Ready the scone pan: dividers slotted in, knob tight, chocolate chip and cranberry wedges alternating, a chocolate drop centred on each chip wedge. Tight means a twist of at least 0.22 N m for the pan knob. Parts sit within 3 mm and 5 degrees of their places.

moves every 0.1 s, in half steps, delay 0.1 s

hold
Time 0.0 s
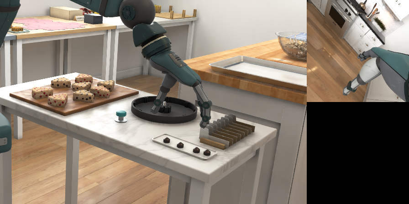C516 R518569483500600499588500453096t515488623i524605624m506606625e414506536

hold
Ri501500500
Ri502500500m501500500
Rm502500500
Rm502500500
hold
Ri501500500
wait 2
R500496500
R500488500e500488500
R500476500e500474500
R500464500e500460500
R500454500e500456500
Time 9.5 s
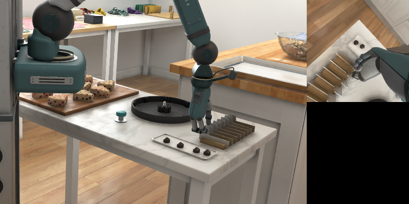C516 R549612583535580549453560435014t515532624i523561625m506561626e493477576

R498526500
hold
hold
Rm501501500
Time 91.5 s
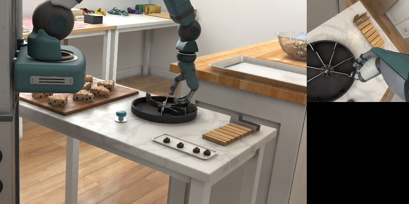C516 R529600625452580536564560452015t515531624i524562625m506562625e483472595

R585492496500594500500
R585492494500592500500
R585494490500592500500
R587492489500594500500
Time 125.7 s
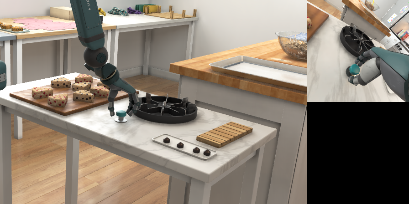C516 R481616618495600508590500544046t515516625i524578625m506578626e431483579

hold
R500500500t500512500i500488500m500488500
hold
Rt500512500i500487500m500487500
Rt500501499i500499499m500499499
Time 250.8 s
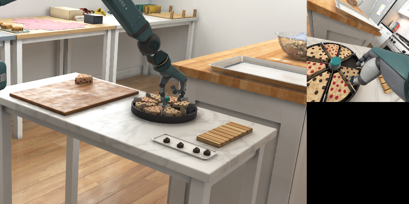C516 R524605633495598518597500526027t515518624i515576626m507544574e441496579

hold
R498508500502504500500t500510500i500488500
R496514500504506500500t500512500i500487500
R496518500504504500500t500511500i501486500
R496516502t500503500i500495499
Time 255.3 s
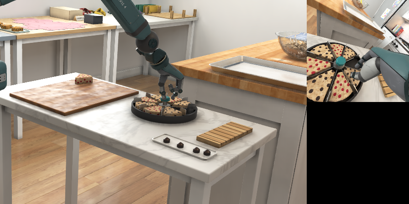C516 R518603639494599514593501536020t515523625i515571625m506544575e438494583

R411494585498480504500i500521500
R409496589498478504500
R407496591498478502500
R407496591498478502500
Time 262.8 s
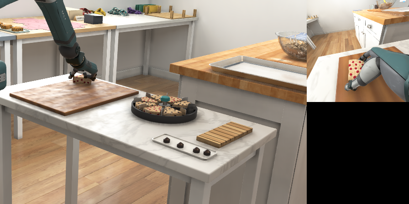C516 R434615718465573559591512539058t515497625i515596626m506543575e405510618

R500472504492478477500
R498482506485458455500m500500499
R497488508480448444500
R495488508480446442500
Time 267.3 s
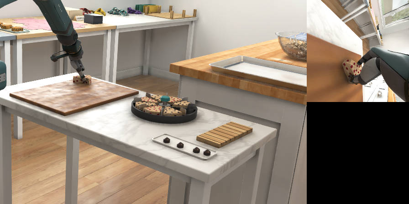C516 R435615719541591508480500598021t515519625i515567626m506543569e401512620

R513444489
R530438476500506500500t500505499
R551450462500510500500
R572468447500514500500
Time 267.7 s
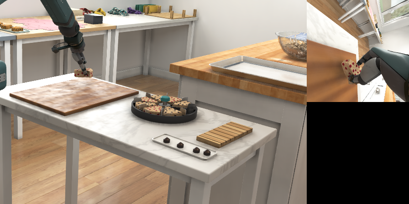C516 R437606717540591507483500599020t516520624i516566626m506543569e402505617

R587482434500516500500
R596492427500518500500
R598496425500520500500
R600496425500520500500
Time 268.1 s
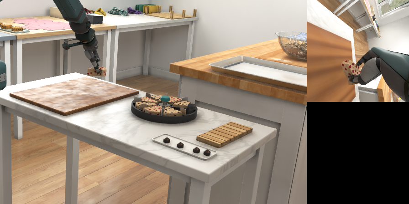C516 R456601702541591502496499600020t516520624i516566626m506543569e410497609

R600494423498520500500
R600494423498520500500
R600494423500520500500
R602492424500520500500
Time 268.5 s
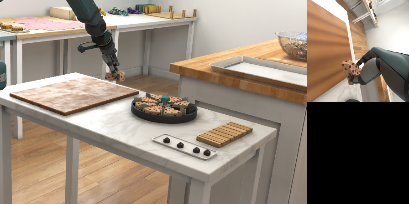C516 R473601689540592497509500600020t516520624i516566626m506543569e416494604

R600494423500520500500
R600494423500520500500
R600496423500520500500
R600494423500520500500
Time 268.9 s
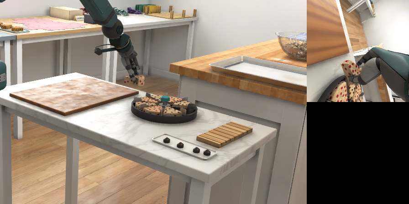C516 R493599673539592491523500597020t516520624i516566626m506543569e425494598

R600494423500520500500
R600494423500520500500
R600494423500520500500
R596498425500518500500
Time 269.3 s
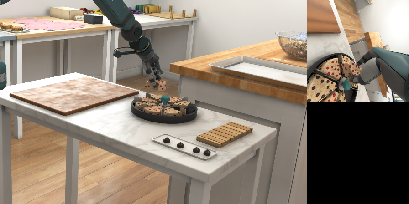C516 R513598658537592486537500593019t516520624i516566626m506543569e433496591

R590502431500516500500
R575514442500514500500
R554528456500510500500
R532530472
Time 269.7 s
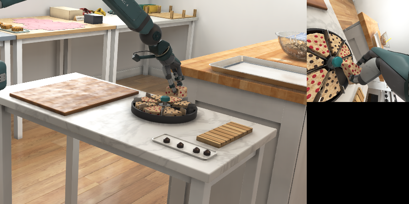C516 R531599644535592481548500588019t515520624i516566626m506543569e441502586

R515516487500502498500
hold
hold
hold
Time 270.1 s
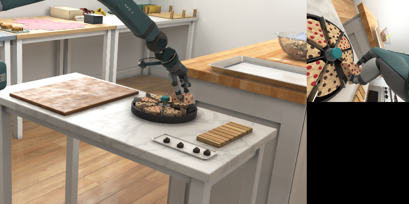C516 R535603640534592480550500587019t515520624i516566626m506543569e443505585

R498518500
R496534500
R496542500
R500536500
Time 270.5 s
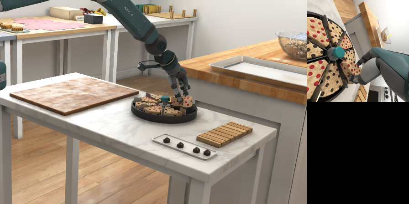C516 R535607640535592480550500587019t515520624i516566626m506543569e444507585

R498532502
R496524502500500502500t500504500
R496516502i500495499
hold
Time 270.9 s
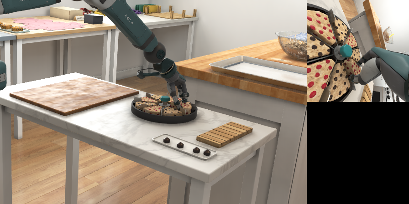C516 R535614640534592480550500587018t515521624i516566626m506543569e445512586

R498500500
hold
Rt500502500i500496500
R500500500t501501500i500499500m500501502
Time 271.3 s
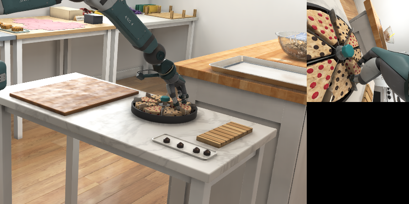C516 R534614641534592480550500587018t515522624i515566626m506543569e445512586

Rt501498500i500505500m500500502
Rt501497500i500508499m500500502
Ri500508499m500500502
Rt500498500i500506499m500500502
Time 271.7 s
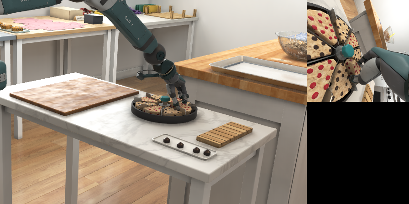C516 R534614641534592480550500587023t515520624i515572626m506543570e445512586

Rt500498500m500500504
Ri500501500m500500503
Rt500498500i500499500
Rt500498500
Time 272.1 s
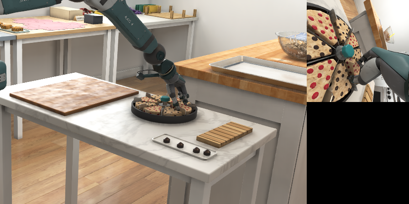C516 R534614641534592480550500587027t515519624i515577625m506543574e445512586

hold
Rt500498500
R500498500
R500492500t500498500
R498482500t500498500
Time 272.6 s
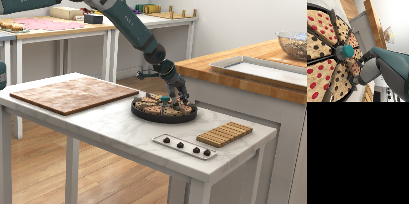C516 R534614641534592480550500587027t515518624i515577625m506543574e445512586

R496460500t500502500i500498500
R496444502t500504500i500496500m500500497
R498458502
R498482502t500499500i500501500m500500501
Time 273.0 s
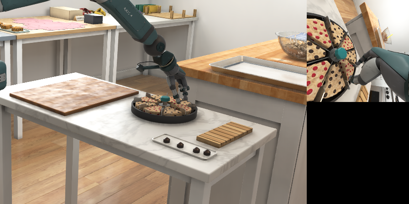C516 R534606641534592480550500587024t515519624i515574625m506543573e443507585

Rm500500502
R500500500
hold
hold
hold
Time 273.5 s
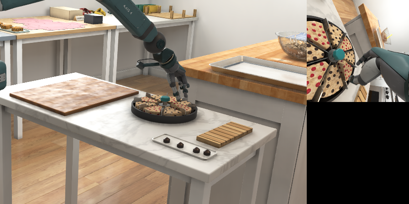C516 R534605641534592480550500587027t515518624i515576625m506543574e443506585

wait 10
R496506504t500504500i500497500
R492514505500498500500t500512500i500489500
R489518507t500512500i500489500
R489518507500498500500t500511500i500489500
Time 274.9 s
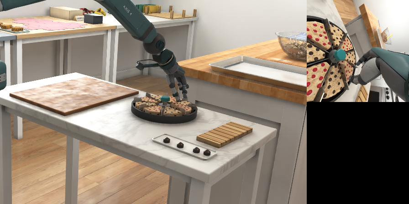C516 R533606641534592481550500587022t515521624i515573625m506543574e443506585

R494524504t500502499i500497499
R498530502t500502499i500497499m500500498
R504524496500500498500t500499500i500499500m500501500
R510514495t500501500i500497500m500500499
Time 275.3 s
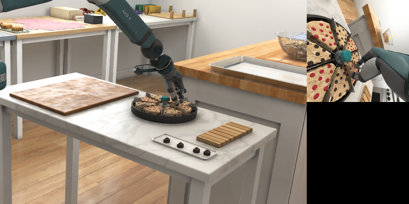C516 R532611642534592481549500587009t515530624i515564625m506543574e443509586

R515506493t500501500i500498500m500500498
R513504493498500498500m500500497
R508500495t500502501i500499501m500500502
R504494498t500501500i500499500m500500502
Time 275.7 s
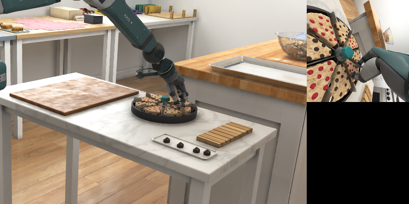C516 R534613641535592480549500587007t515531624i515561625m506544572e445511586

R500488500t500502500m499500500
R500480500t500503499i501497499m500500497
R496464502i500498500
R492454503500500502500i500498500m500500498
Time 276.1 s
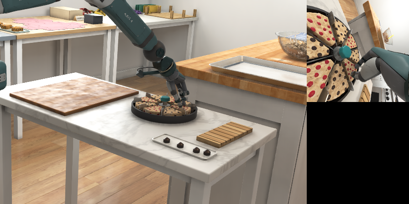C516 R534611641536591480549500587004t516533624i516560625m506544572e444510586

R492464503t499500500i500501500m500500503
Rt500501500i500499500m500500502
R500500500500500500500t500499500i500500501m500500503
Rt500501500i500499500m500500499
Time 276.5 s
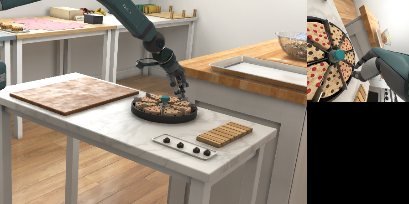C516 R533604641535592480549500587002t515534624i516559625m506543573e443505585

R500504500t500499501i500502500m500500502
R496524498502502502500m500500501
R494536496502504504500
R496528496
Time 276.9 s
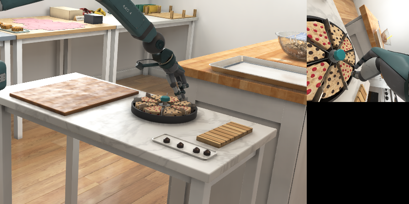C516 R533606641535592481549500587003t515533624i516559625m506544574e443506585

hold
hold
R498518500
R498534500
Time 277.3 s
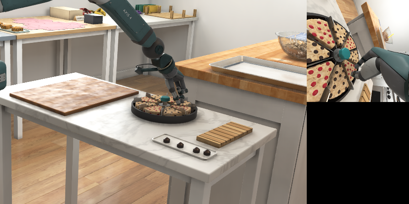C516 R533609641533592480550500586004t515533624i516560625m506544574e444508586

R504530498
R510510497
R512502495500500498500i499501501
R514502495
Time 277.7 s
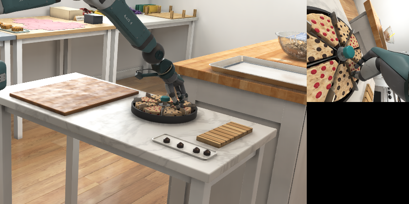C516 R533614641533592480550500586003t515533624i516560625m506544574e445511586

R510500495t500499500
R506494496
R502488498500500500500i499502500
R502482500t499500500
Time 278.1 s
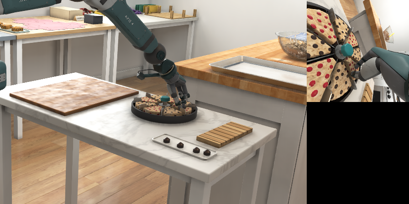C516 R535613640534592480551500586004t516533624i516560626m506544574e445512586

R496468500
R492456501
R494466504i500499500
R498488502
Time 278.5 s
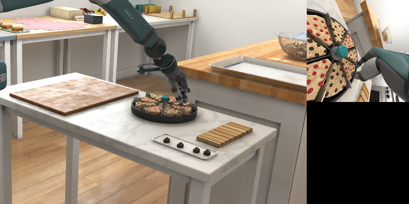C516 R534607640534592480550500586005t515532624i515562626m506544574e444507585

R500500500
hold
R498502500
R496518504
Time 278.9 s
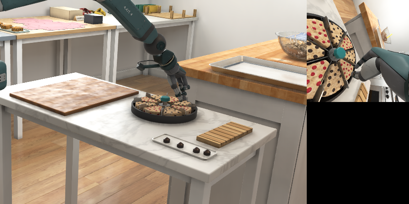C516 R534606640534592480550500586005t515532624i515561626m506544574e443506585

R492536505
R494540504500500500500
R498536502
R504522498
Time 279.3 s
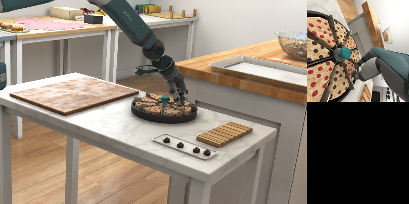C516 R533611641534592481550500586005t515532624i515561626m506544574e444509586

R508510497
R512504495t501500500
R513502493498500498500i500501500
R510498495
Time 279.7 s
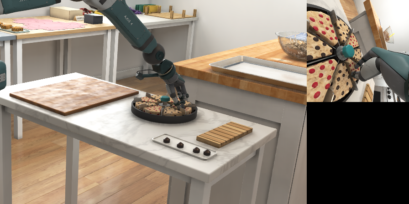C516 R534614640534592480550500586004t515533624i516560625m506544574e445512586

R504494496
R502488498
R500482500i499502500
R498468502500500500500
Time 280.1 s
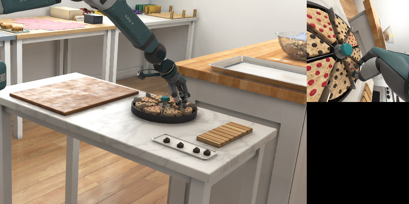C516 R535613640535592480550500587004t516533624i516560625m506544574e445511586

R492458503t499500500i500501500
R494466502
Ri500499500
hold
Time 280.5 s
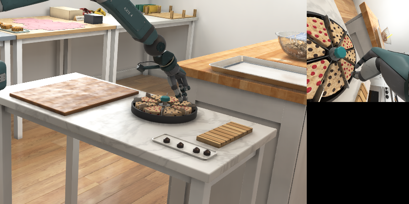C516 R534606640535592480550500587005t515533624i516561625m506544574e443506585

hold
R496516504500500500500
R491534507500498500500
R494542506
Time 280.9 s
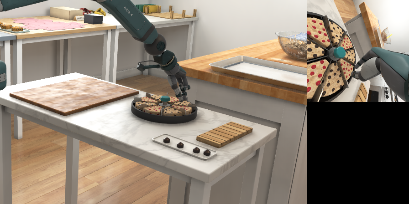C516 R534607640534592480550500587004t515533624i516560625m506544574e444507585

R498538502
R504522498
R508510497
R510502495500500498500i500501500
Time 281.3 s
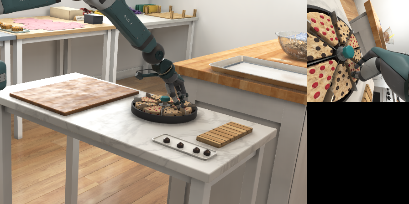C516 R534614641535592480549500587004t515533624i516560625m506544574e445512586

R513500493
R508498495t501500500
R504496496
R502490498
